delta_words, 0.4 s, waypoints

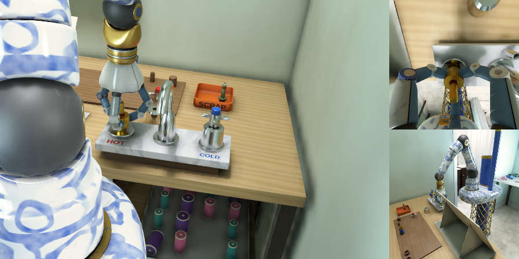R -118 451 744, -1 100 0, 80 1 -60, 28, tips 0 -23 132, 20 8 131, -17 14 132. Base. Camera 1372, 5 52 85, 100 -10 0

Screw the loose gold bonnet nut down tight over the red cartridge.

R right 0 cw 2 close 15t500506497i490501495m505488495 B500500500
